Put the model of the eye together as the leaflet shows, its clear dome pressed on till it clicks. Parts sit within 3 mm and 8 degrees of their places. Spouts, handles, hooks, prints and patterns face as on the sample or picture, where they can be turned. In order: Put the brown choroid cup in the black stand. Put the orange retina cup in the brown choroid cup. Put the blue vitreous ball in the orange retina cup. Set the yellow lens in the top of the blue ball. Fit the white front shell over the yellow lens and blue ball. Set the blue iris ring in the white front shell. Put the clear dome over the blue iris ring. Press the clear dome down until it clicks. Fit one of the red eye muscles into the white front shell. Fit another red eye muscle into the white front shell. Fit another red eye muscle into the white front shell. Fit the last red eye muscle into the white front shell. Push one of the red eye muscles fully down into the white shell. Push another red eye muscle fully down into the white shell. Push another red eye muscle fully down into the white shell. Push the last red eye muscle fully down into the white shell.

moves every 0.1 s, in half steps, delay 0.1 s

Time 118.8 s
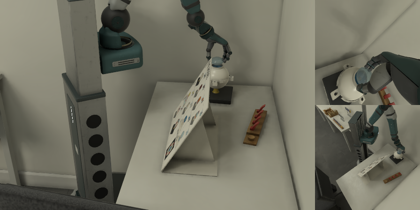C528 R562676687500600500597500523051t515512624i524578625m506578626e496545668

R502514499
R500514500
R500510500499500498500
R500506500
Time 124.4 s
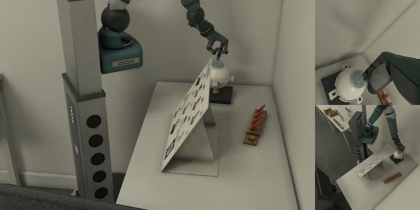C528 R562674687501600500597500523000t522545581i517548625m506544574e495544667

R498522499
R496522499
R496524499499500504500
Ri499503501
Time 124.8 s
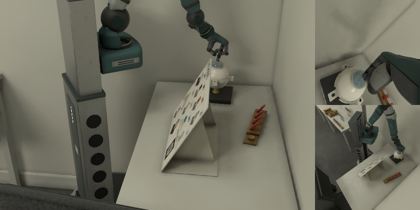C528 R563675687501600500597498523000t522544581i518545623m506544574e496545667

Ri499505502
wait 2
R494514500
R496504499
R496482499i499506502
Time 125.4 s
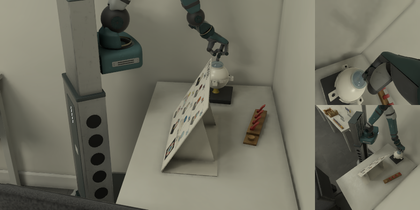C528 R562675687500600500597499523000t522544581i517546624m506544574e495544667

R498458499
R499456498i500501500
R499472498i500498499
R502490499
